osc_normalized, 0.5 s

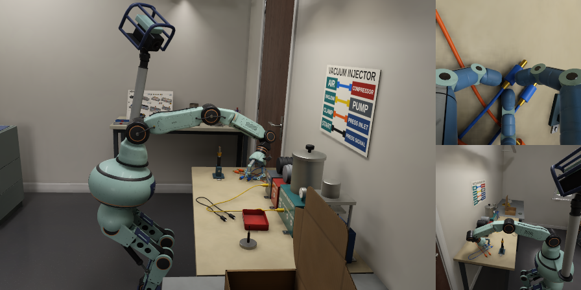R 546 -53 810, -41 -50 -76, -91 24 33, 20, tips 0 -18 132, 15 9 133, -16 9 133. Base. Camera 206 -1767 1439, 9 96 -25, 100 -8 4

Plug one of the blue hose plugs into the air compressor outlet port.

[0.000, 0.002, -0.015, 0.000, 0.000, 0.000, 1.00, 0.000, 0.054, 0.000, -0.053, -0.030, 0.000, 0.044, -0.027, -0.002, 0.000, 0.000, 0.000]
